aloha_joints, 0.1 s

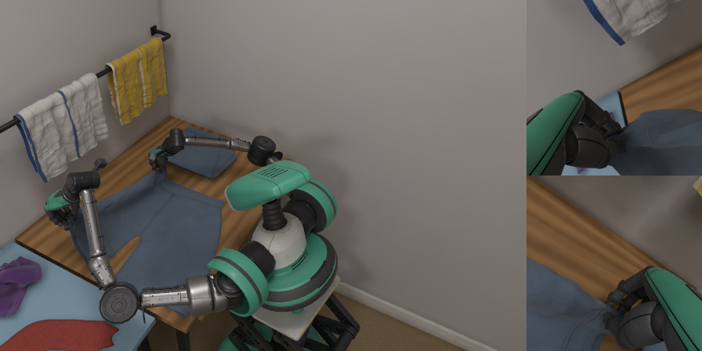R joints 116 19 -78 75 63 -85 52, 686 -26 919, -3 -2 -100, 100 2 -3, 0, tips 19 44 121, 24 60 126, 3 58 125, -13 52 122, -28 54 109. L joints 114 56 -54 87 61 -104 40, 617 371 1038, -1 0 -100, -92 -39 1, 0, tips 16 -41 125, 21 -54 127, 5 -49 126, -12 -47 122, -28 -49 109. Torso joints 99. Base. Camera -243 670 1952, 40 -62 -67, -79 -60 9
[1.986, 0.983, -0.938, 1.513, 1.057, -1.819, 0.698, 0.00, 0.016, -0.041, 0.125, 0.021, -0.054, 0.127, 0.005, -0.049, 0.126, -0.012, -0.047, 0.122, -0.028, -0.049, 0.109, 2.020, 0.327, -1.356, 1.301, 1.094, -1.480, 0.912, 0.00, 0.019, 0.044, 0.121, 0.024, 0.060, 0.126, 0.003, 0.058, 0.125, -0.013, 0.052, 0.122, -0.028, 0.054, 0.109, 0.099, 0.000, 0.000, 0.000]

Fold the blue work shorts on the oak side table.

[1.987, 0.988, -0.935, 1.522, 1.059, -1.824, 0.701, 0.00, 0.020, -0.077, 0.105, 0.019, -0.031, 0.115, 0.005, -0.038, 0.120, -0.012, -0.048, 0.122, -0.028, -0.049, 0.109, 2.022, 0.333, -1.355, 1.314, 1.094, -1.484, 0.918, 0.00, 0.020, 0.067, 0.109, 0.020, 0.039, 0.117, 0.004, 0.048, 0.120, -0.013, 0.051, 0.122, -0.028, 0.053, 0.109, 0.099, -0.003, 0.000, 0.000]
